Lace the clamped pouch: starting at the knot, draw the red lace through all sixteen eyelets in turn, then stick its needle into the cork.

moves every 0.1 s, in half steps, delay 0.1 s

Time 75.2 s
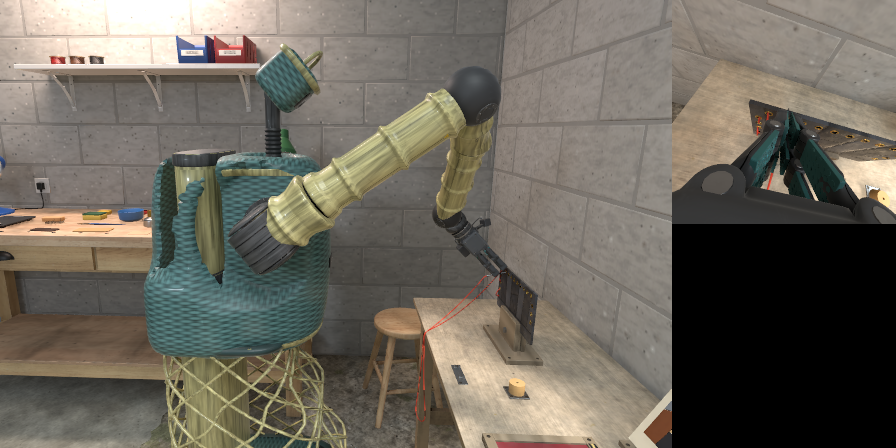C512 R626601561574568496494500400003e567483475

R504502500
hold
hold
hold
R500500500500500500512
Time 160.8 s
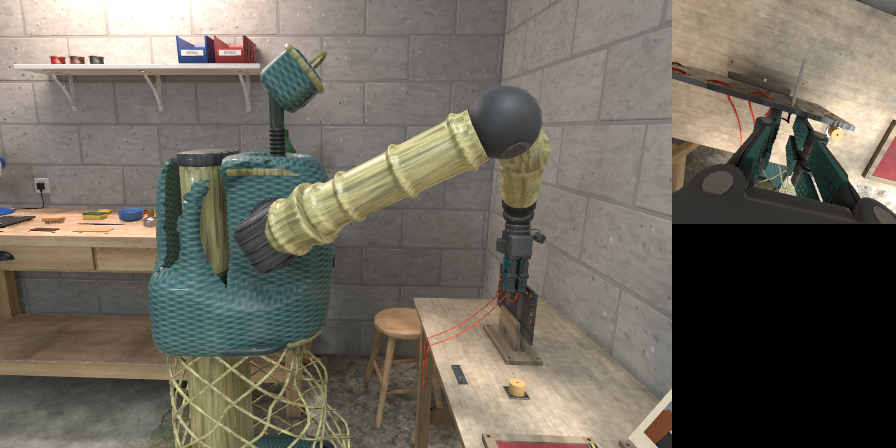C512 R623600524505600500494500400018e566495428

R516456501501500497500
R548466499499500494500e500498504
R576484496498500492500e513512514
R587500496500500491500
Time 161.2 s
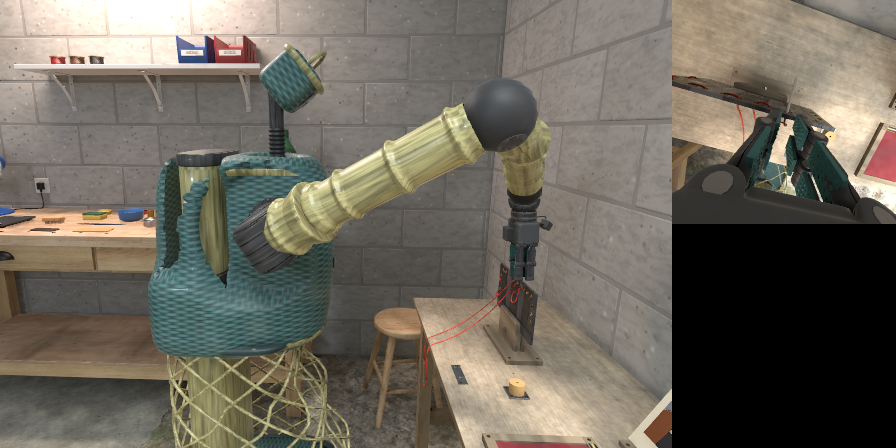C512 R632593524508600499494500400018e566495429

R561520497501500493500
R524538499500500496500
R501544502
R492540502
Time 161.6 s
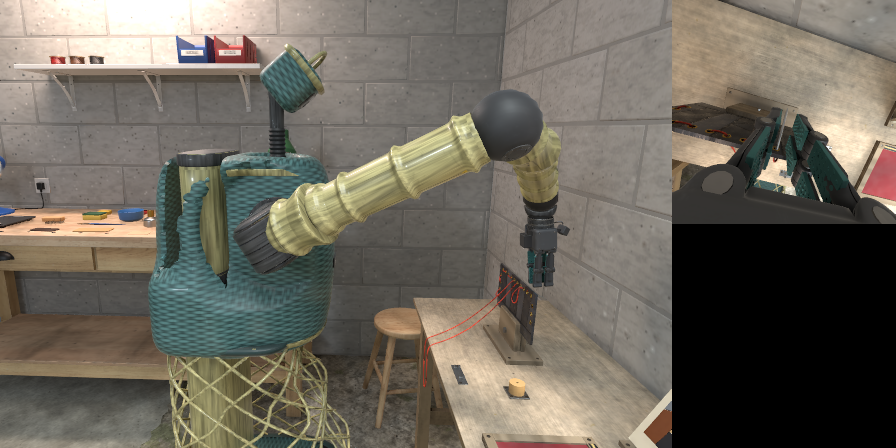C512 R640600523511599500494500400018e569498432

R492524502499500498500
hold
hold
hold
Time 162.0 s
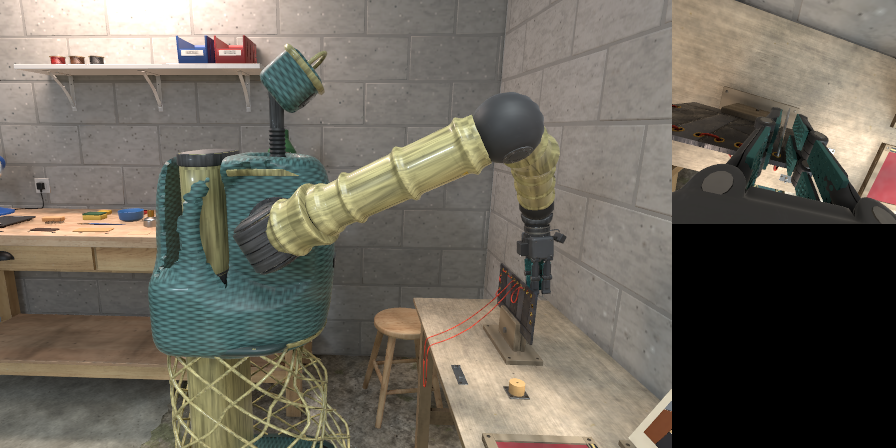C512 R639603524512599499494500400018e570498433

R500500500
R500500500500500500490e501508493
R497500499e500506491
R495500498
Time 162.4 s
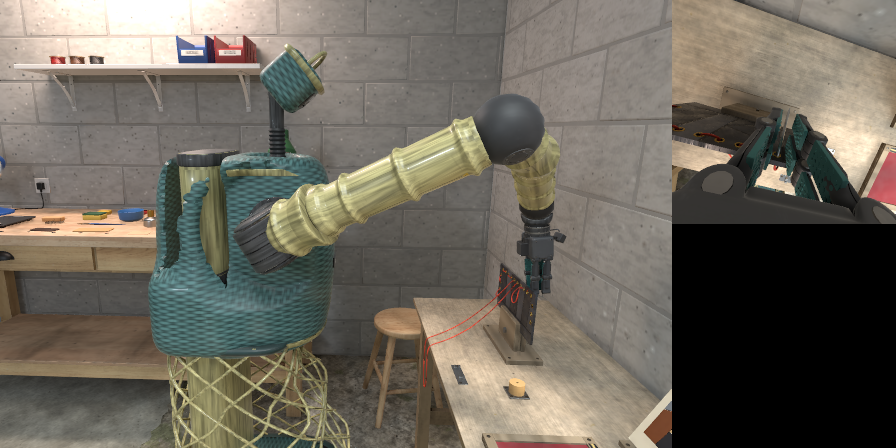C512 R639603523512599499494500400006e570499432

R495498498
R496498500500500500494
hold
hold
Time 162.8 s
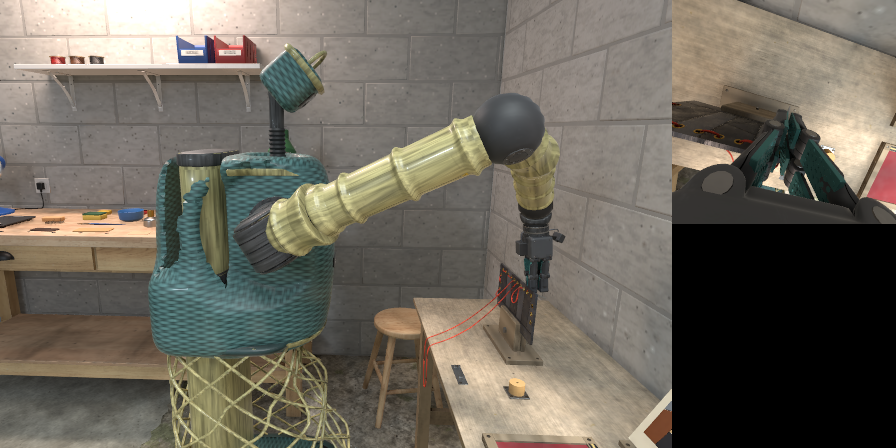C512 R638603523512599499494500400003e570499431

hold
R500500500
R504502500500500491500
R512502501498500483500
R525502501499500476500
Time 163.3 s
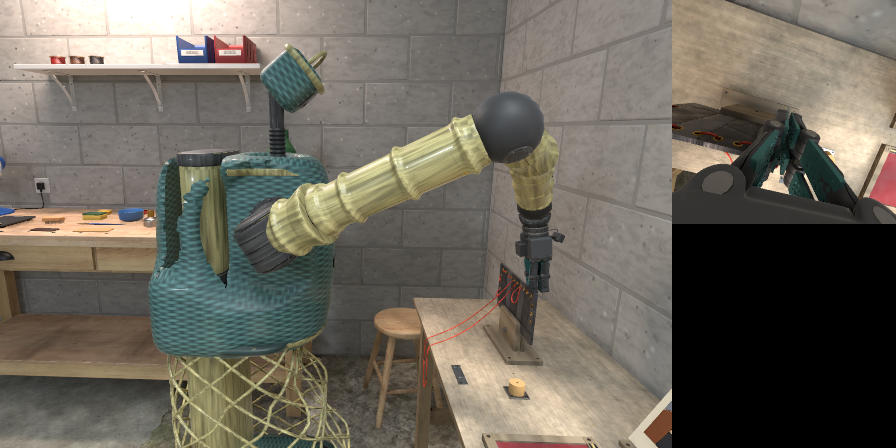C512 R639603523518598499494500400003e569497432

R541500498499506470500
R558494478493536468500e497466544
R572486460488568466500e503460574
R571484454485586469500e510464598
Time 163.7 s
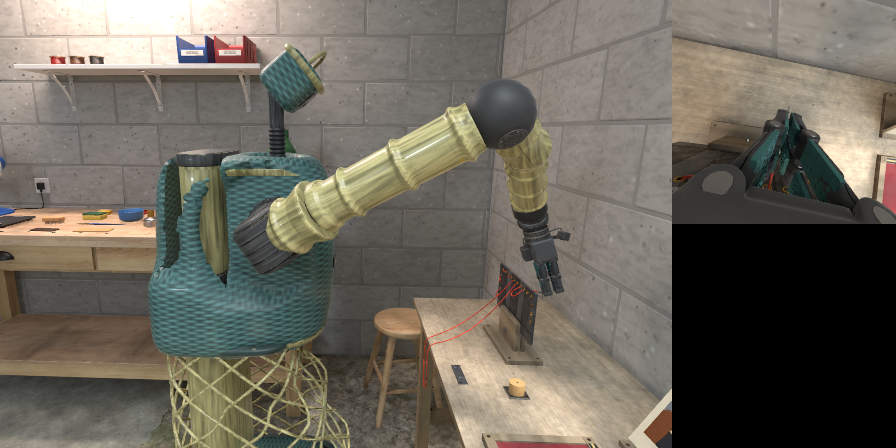C512 R652602518538591486468499405003e569491441

R557486452483596475500e518480609
R539490452484602481500e524498608
R524492457485604487500e529518601
R510494466485606492500e533536591
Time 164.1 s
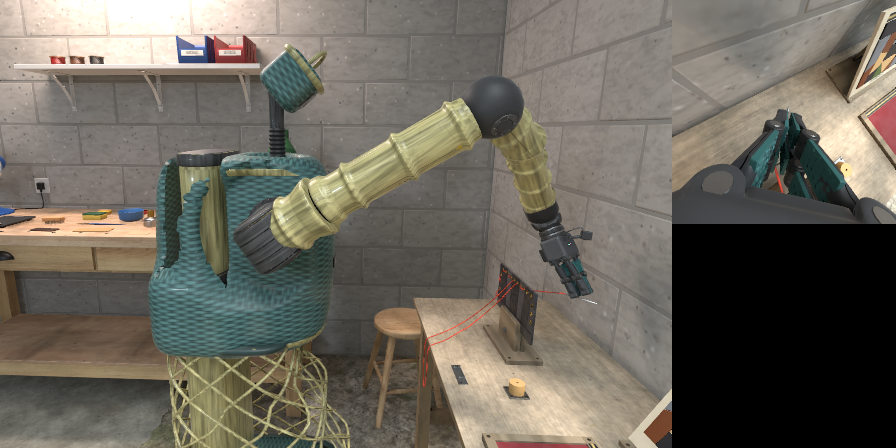C512 R661599508526583451412500453003e573490463

R498498477488606497500e536550574
R487498491491606500500e535558559
R478498504496606500500e532558542
R469500515498606501500e527556524
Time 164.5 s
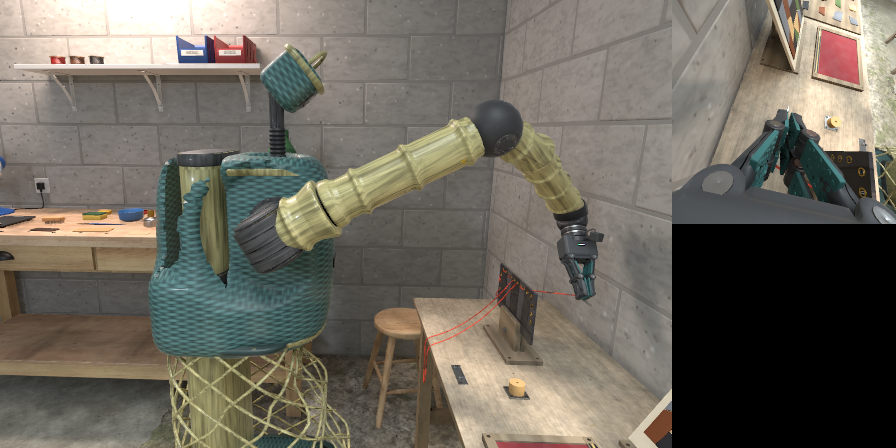C512 R658599506482580442405501531003e581502475

R467500523499606503500e522552505
R469502528501606502500e518542487
R471504532502606499500e511526468
R470506535502600499500e501510451
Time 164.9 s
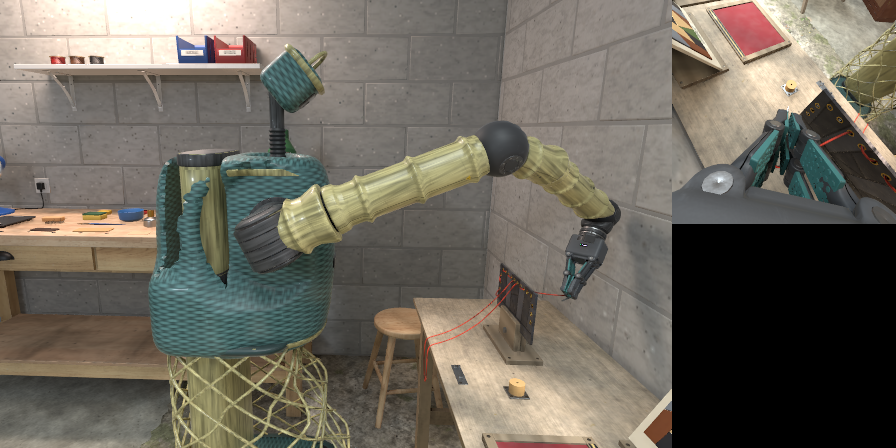C512 R652600512447580473456501590003e584510473

R470504535504590498500e493494441
R468500527504566498500
R468498516502538499500
R478498509503518501500
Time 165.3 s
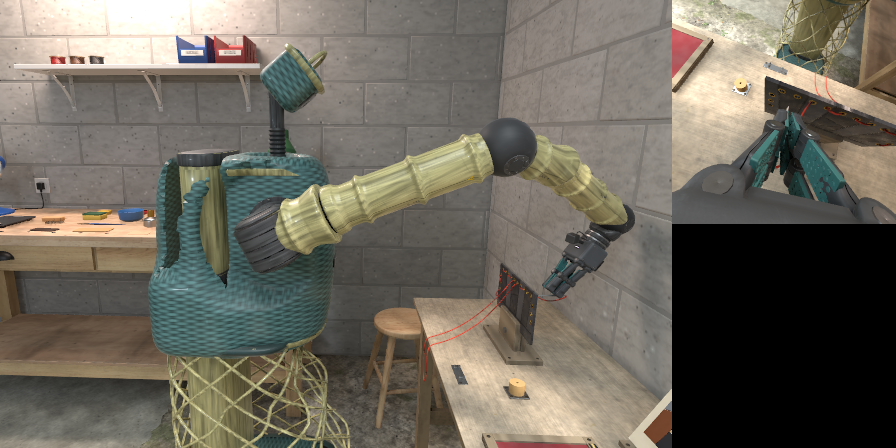C512 R645601517442582501503501600003e582506463

R491498504
hold
hold
hold
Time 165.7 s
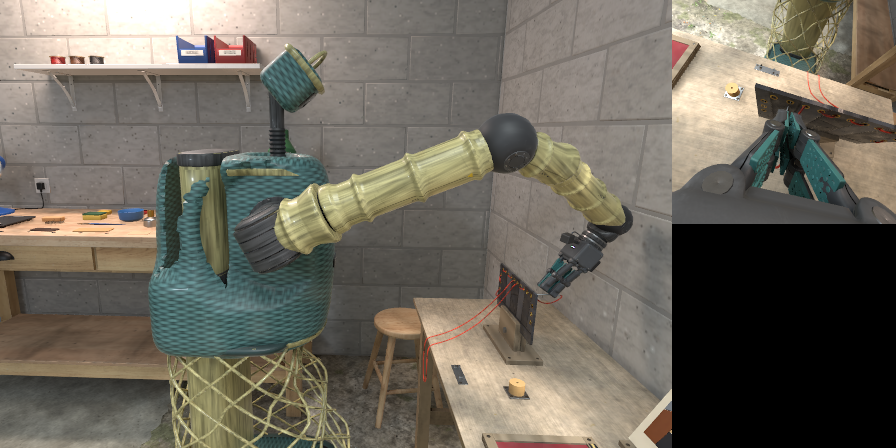C512 R644601517442581504506499600003e581506461

hold
hold
R498498501
hold
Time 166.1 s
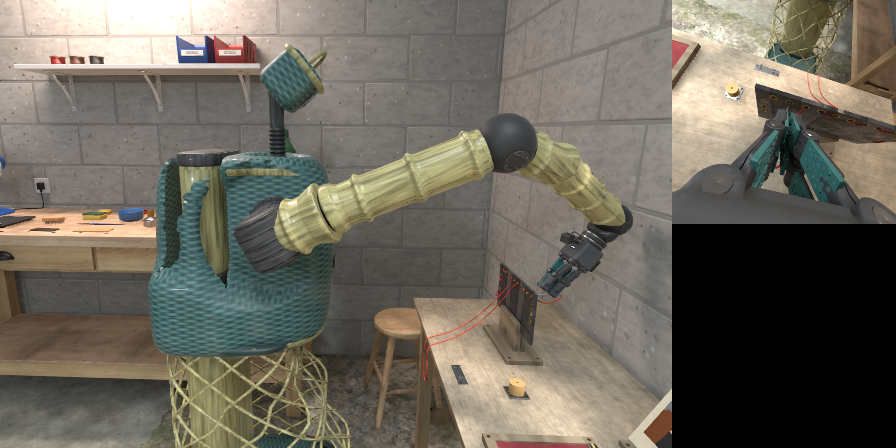C512 R644601518442581504506499600003e581505461

hold
hold
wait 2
R496498502498500501500
R492498502497500504500
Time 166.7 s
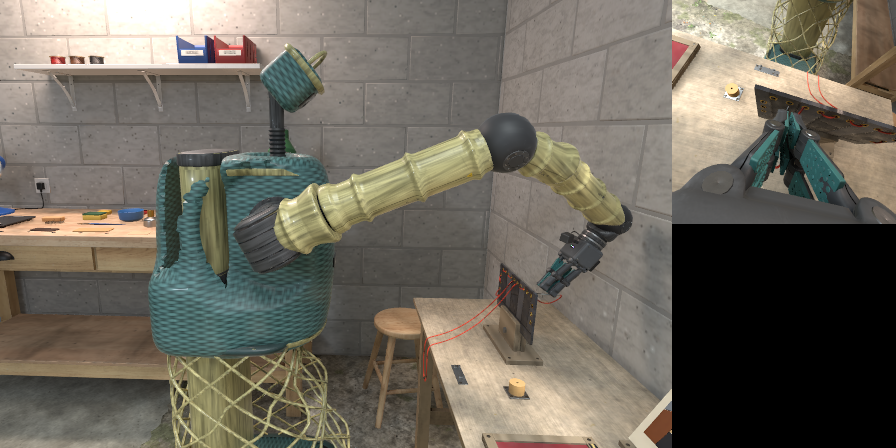C512 R643600518441581504506500600003e581505462

R489500501498498505500
R489502501501500506500
R489502501502500508500
R489502501501500515500
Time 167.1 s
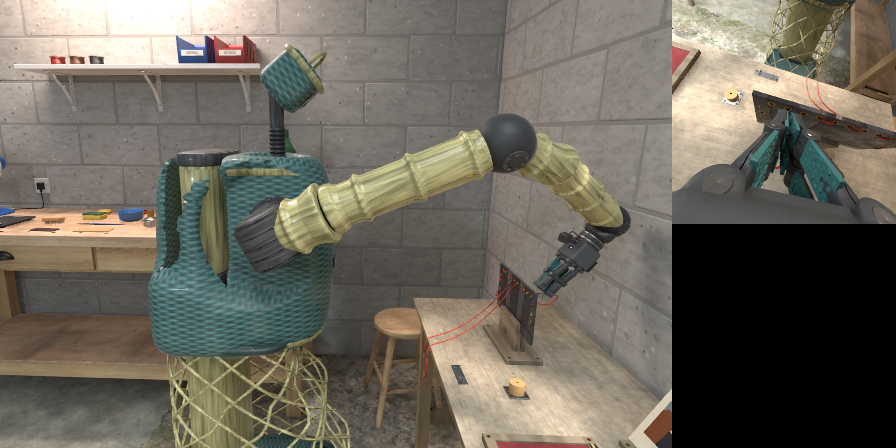C512 R641601518438578503505500600003e582506462

R489504501501500520500
R489504501501500520500
R487502502502500523500
R487502502502500526500
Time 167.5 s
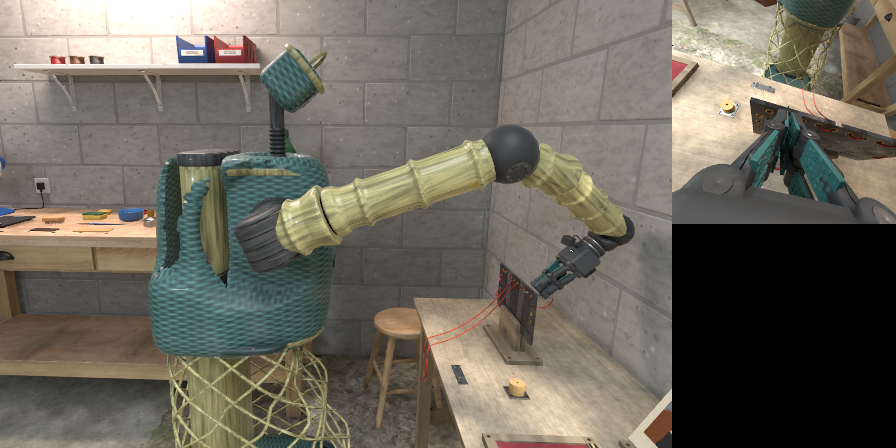C512 R639601518426567504506500600003e585513464

R492504502501500520500
hold
hold
hold
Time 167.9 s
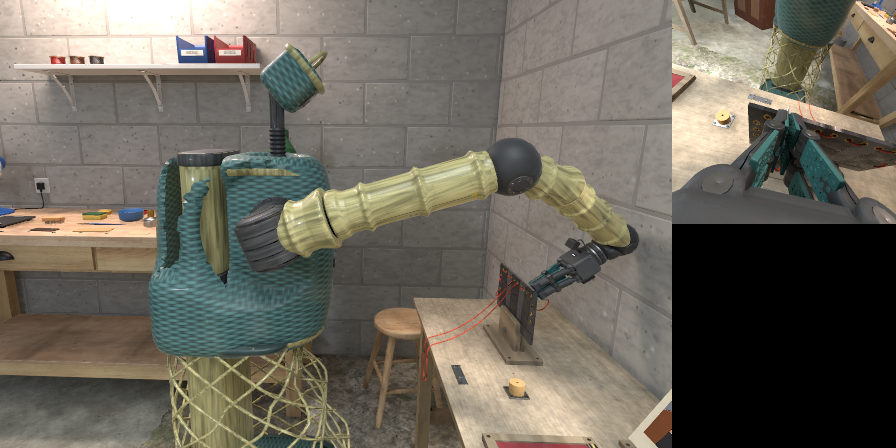C512 R638602518421561504506500600003e586517465

hold
R500500500500500500512
hold
hold
